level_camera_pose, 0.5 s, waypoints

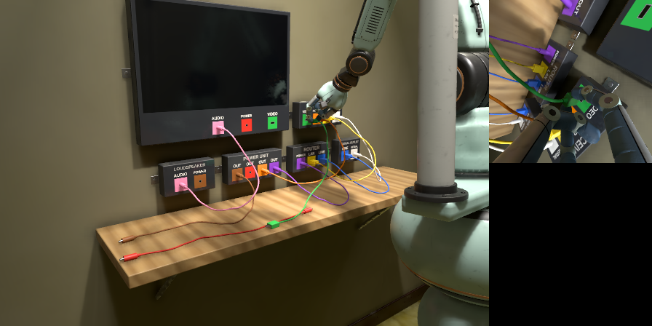R 233 126 1219, -39 73 57, -39 -69 62, 23, tips 0 28 102, 15 1 146, -15 1 145. Base. Camera 1171, 0 22 98, 100 1 0
R558532555461573557461431562023t500500500i500500500m500500500 B500500500

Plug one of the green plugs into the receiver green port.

R557531557460571558463430561008i481496491m519496490
